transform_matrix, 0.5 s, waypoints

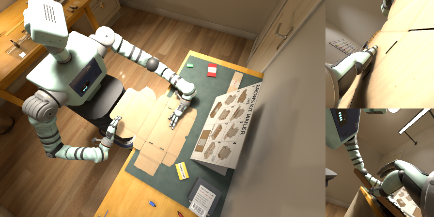R 301 -98 937, -10 91 -41, 21 42 88, 42, tips 13 11 104, 18 65 106, 3 66 105. L 576 95 814, 0 -30 -95, 0 95 -30, 28, tips 47 -87 63, 22 -123 78, 3 -132 81. Base. Camera 715 -225 1734, -25 34 -91, 89 46 -7
right matrix: -0.972 0.211 -0.101 0.301 -0.004 0.418 0.909 -0.098 0.234 0.884 -0.405 0.937; gripper: 0.042; thumb: 0.013 0.011 0.104; index: 0.018 0.065 0.106; middle: 0.003 0.066 0.105
left matrix: -1.000 -0.003 0.005 0.576 -0.004 0.953 -0.304 0.095 -0.004 -0.304 -0.953 0.814; gripper: 0.028; thumb: 0.047 -0.087 0.063; index: 0.022 -0.123 0.078; middle: 0.003 -0.132 0.081
base: 0.000 0.000 0.000

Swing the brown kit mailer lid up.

right matrix: -0.751 0.645 -0.142 0.392 0.002 0.218 0.976 -0.103 0.660 0.733 -0.165 1.037; gripper: 0.038; thumb: 0.012 0.015 0.104; middle: 0.003 0.065 0.105
left matrix: -1.000 -0.005 0.004 0.575 -0.005 0.957 -0.290 0.096 -0.002 -0.290 -0.957 0.801; gripper: 0.014; index: 0.023 -0.118 0.084; middle: 0.004 -0.129 0.086
